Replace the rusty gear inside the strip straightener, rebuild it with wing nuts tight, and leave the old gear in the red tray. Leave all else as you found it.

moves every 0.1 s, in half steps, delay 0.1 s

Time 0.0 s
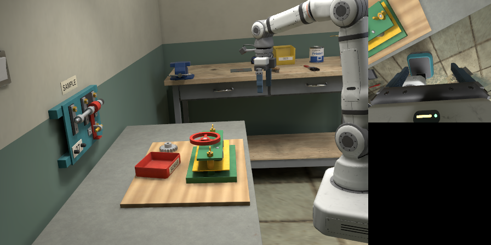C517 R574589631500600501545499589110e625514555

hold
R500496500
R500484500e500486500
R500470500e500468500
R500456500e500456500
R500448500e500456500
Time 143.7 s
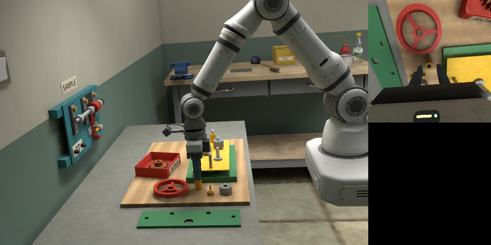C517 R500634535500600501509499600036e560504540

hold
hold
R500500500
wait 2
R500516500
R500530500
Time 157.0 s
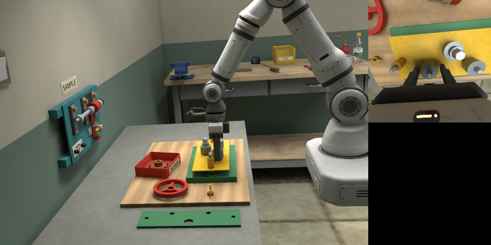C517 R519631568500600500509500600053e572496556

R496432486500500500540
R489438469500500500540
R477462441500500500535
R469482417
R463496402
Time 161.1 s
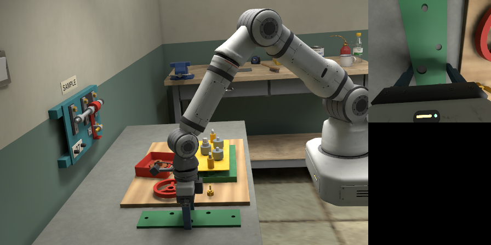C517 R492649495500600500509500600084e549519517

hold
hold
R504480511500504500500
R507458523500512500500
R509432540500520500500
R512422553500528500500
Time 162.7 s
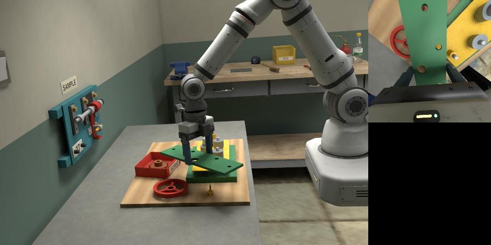C517 R503618537501600500576499565084e570497541

R523474587502544501500
R522478586502544501500
R523480587500544500500
R522482589500544500500
R522482589500544500500
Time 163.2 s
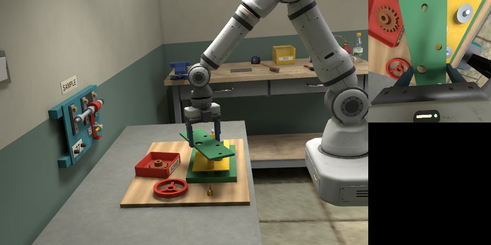C517 R509614559500600500596499529084e577493550

R522484586502544501500
R519488579502540501500
R518496568502534501500
R512510546500522500500
R507522526500512500500
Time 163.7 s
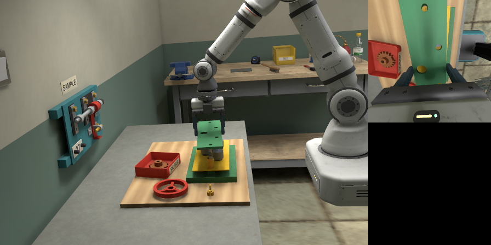C517 R514614580500600501600500493084e580493558

R503516510
R500502503
R500492500
hold
hold
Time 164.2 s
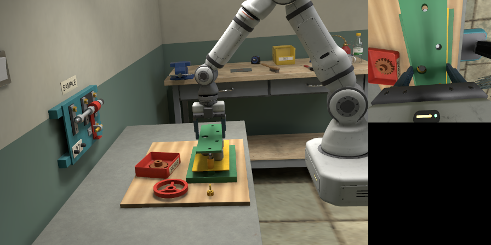C517 R515619582500600501600500490084e577494560

R501490498
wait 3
R501492498
R501496498
R503500500
R502502501498500499500
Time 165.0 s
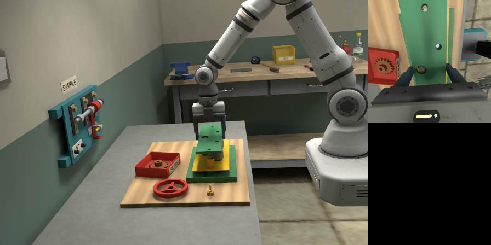C517 R514619581500600501600500490084e577494560

R503502500
R501498498
R501494498
hold
R502490501
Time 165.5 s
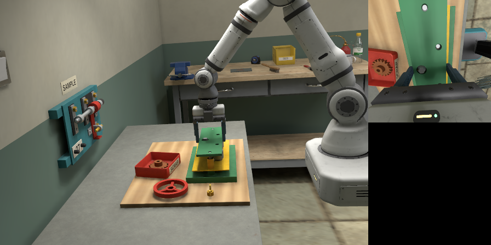C517 R515622581501600500600499491084e575495561

hold
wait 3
R503488500
hold
hold
hold
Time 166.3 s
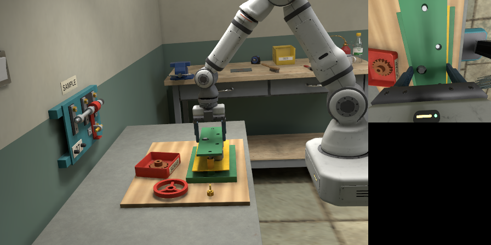C517 R515621582501600500600499490084e576495561

R501494498
R501498498
R500498500
R499496502500498500500
R501492498
R504492498
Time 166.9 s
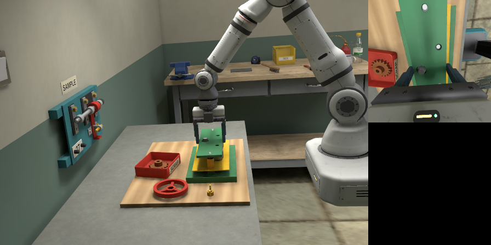C517 R515623582501600500600499491084e575496561

hold
R503492502499502502500
R502492501
R501490498
R501490498
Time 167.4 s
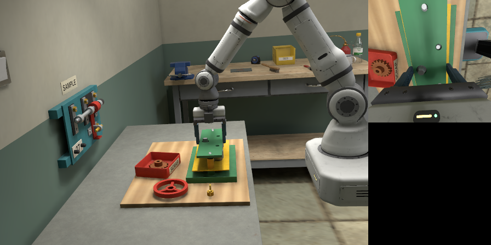C517 R515623582500600499600500490084e575496561

R504492501
R503496502
R503500500
R501500498501500498500
R501498498
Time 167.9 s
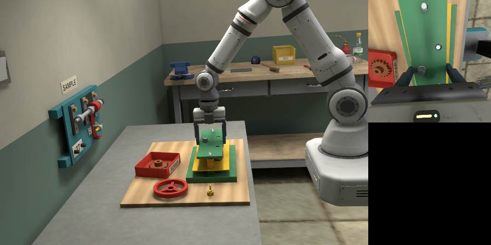C517 R515624582500600499600500491084e574496561

hold
hold
hold
R501500498499500502515
hold
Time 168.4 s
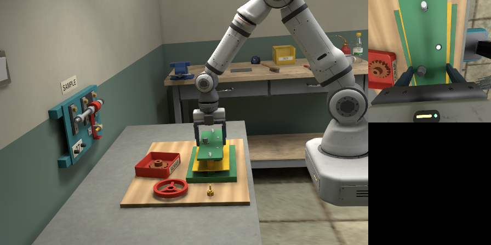C517 R515625581501600500600499491084e573497561

R503500500
hold
R502486501
R500460500
R502440504500496500465
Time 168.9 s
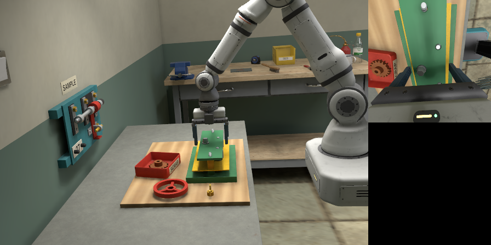C517 R515623582500600500600500491099e574496561

R503434512500486500500
R504448531500468500500
R508474555501442498500
R510496571501424498500
R511508580500416500500
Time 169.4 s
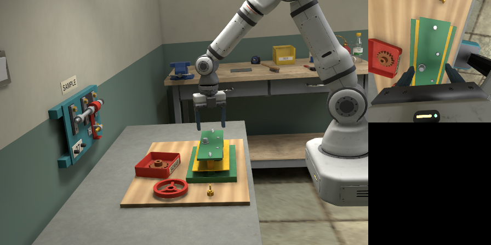C517 R516611590501600500598499521076e582492561

R512512581500414500500
R512514581500412500500
R511512580500412500500
R510512581500412500500
R511514580502412501500
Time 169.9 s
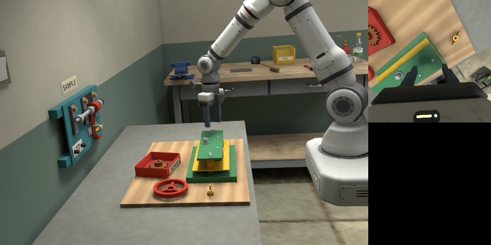C517 R519614611501600500554500584064e580496571

R512516581502412501500
R512524578502416501500
R511540573500422500500
R508556565500430500500
R507566556502438501500
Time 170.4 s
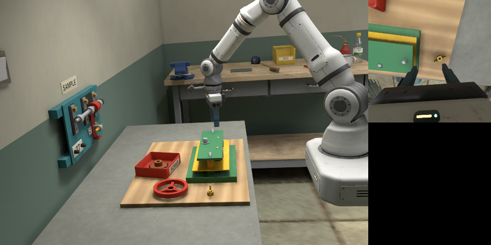C517 R522622631500600500483500599064e576502583

R507568543502452501500
R505560527501470498500
R503542512501484498500
R500522503
hold
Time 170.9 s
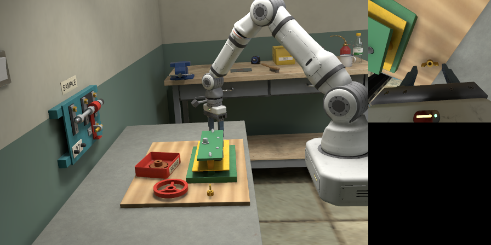C517 R524637639501600500453500588064e571511593

R500502500
R500500500
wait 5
R500500500
hold
hold
R498516499
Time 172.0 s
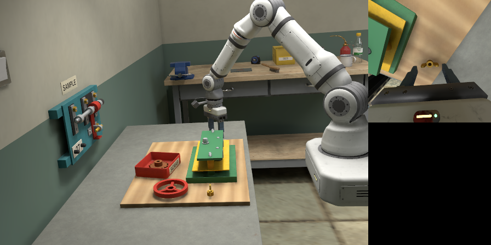C517 R524637639501600500453500588064e570512594

R497530500
R499532502
R502522501
R503514500
R500510500
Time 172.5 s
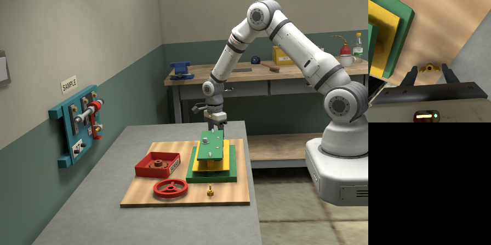C517 R524643639501600500453500588064e568515596

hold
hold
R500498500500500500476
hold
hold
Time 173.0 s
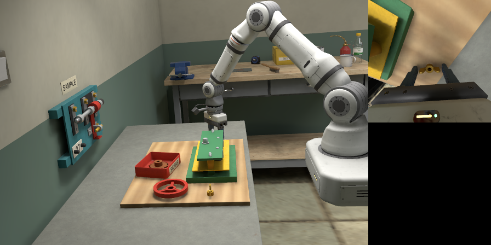C517 R523644639501600500453500588058e568515596

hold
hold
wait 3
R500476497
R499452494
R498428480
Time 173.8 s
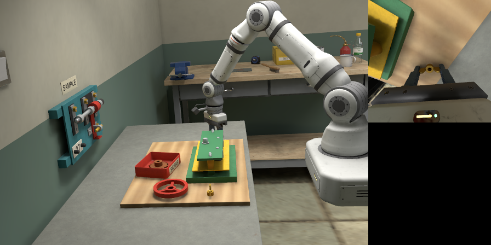C517 R523643639501600500453500588050e568515595

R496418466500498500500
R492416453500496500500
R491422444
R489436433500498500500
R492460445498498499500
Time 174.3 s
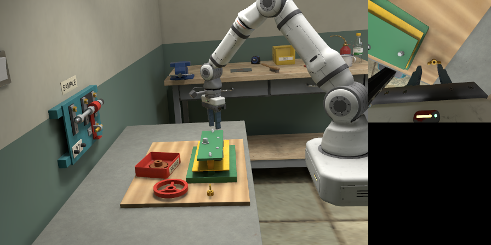C517 R522623630500600501452499588040e575503584

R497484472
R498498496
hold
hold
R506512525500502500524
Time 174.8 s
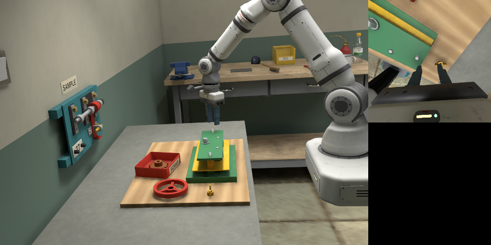C517 R520617623501600500451500587040e577500579

R510528551
R513556564500504500500
R511576557
R507578539
R504564521500502503500
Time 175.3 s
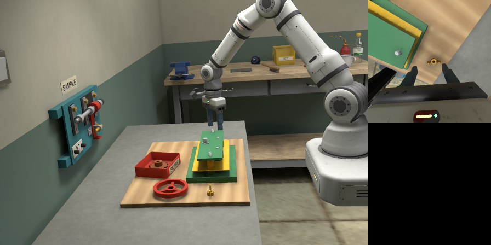C517 R523628634501600500453500588064e573506588

R504538508
R503516502500500500500
hold
R498500499
hold
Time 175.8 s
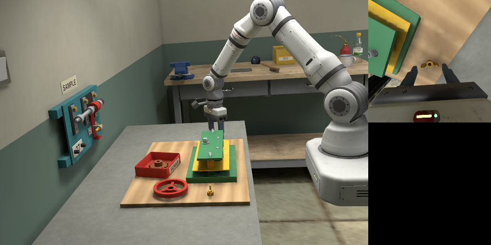C517 R523637637500600500453500588064e570511593

hold
hold
R500514500
R500530500
R500532500
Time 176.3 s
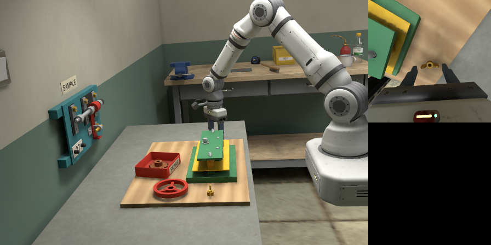C517 R523639637500600500453500588064e570511593

R500522500
R501514498
R500510500
hold
R500500500
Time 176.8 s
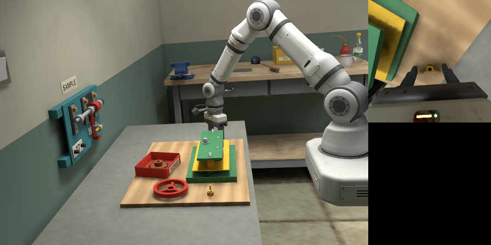C517 R523644637500600500453500588064e568515595

R501500498500500500476
R500500500
hold
hold
hold
hold
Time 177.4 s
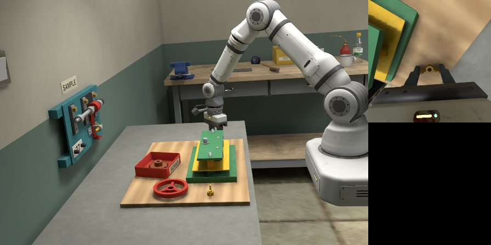C517 R523644637500600500453500588050e567515595

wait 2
R500470497
R499438492
R497410478502498501500
R494402459
R489406440500496500500
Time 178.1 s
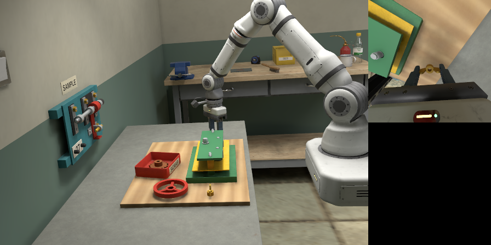C517 R523633635500600500453500588050e572508590

R486418428498496499500
R484442421498496499500
R485468422498496499500
R489500443
R494522469
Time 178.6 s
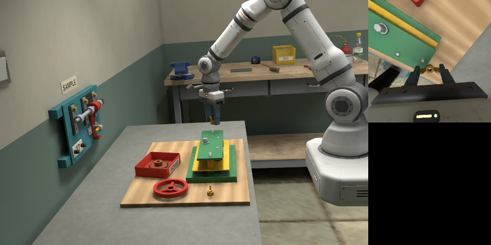C517 R519615616500600501450500587050e578498575

R497526490
R500520497
R500512500
R502508501
R502504501
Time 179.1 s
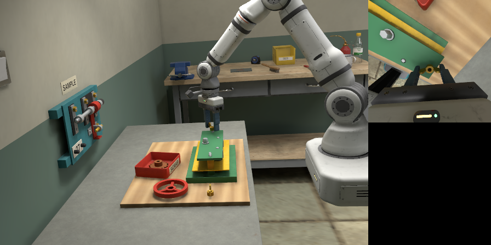C517 R518620612501600500450500586050e576499574

R500502500
hold
hold
R500500500500546500500
R500500500500592500500
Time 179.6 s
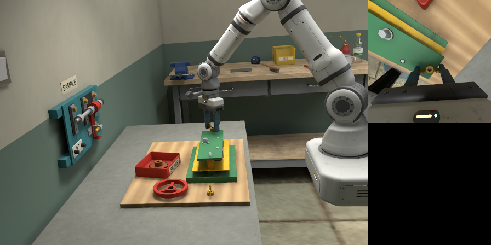C517 R518621612501600500452500588050e576499575

R500500500500614500500
R500500500500608500512
R500500500500570500500
R500500500500528500500
hold
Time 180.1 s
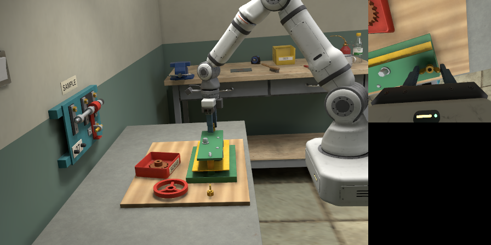C517 R518621613500600500530500595059e576499575

hold
hold
R527488495
R548480494
R543480511
R513492528501498498500
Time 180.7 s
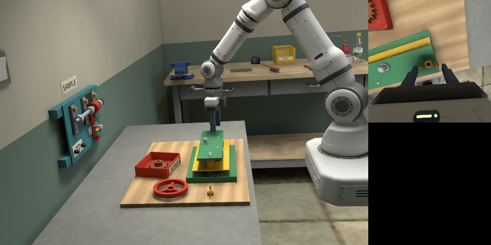C517 R523619612500600500530500595062e580496573

R470502522501488498500
R440502509500480500500
R437500522500474500500
R453502550500474500500
R493502563500474500500
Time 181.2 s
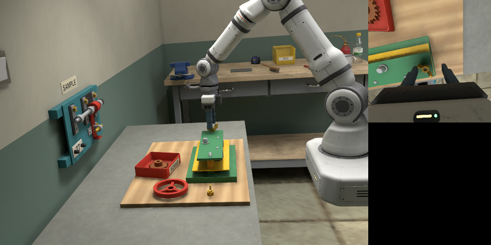C517 R516618617500600500518499598062e575500576

R529500554502474501500
R552498521502474501500
R556498483500474500500
R531500451500474500500
R498500435500474500500
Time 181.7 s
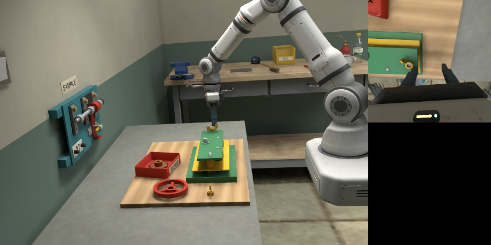C517 R522618625500600500495500600062e578500580

R459502445498472499500
R434500471498472499500
R432502512500474500500
R448502543500476500500
R489500560500474500500
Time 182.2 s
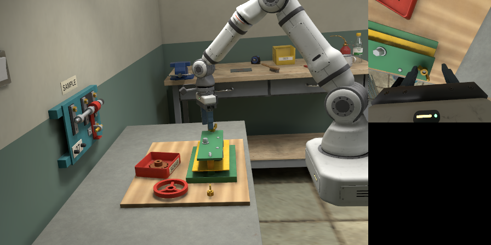C517 R512618617501600501471500596062e573501576

R522500556499474502500
R551500522500474503500
R558498485502474501500
R537498450501474498500
R505500432501474498500
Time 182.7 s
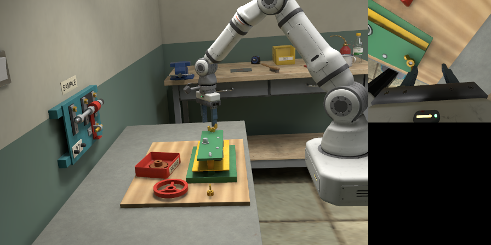C517 R518619624499600500449499586061e575501580

R466502440498474499500
R439500462498474499500
R432502505500474500500
R446502539500474500500
R485500557499474502500
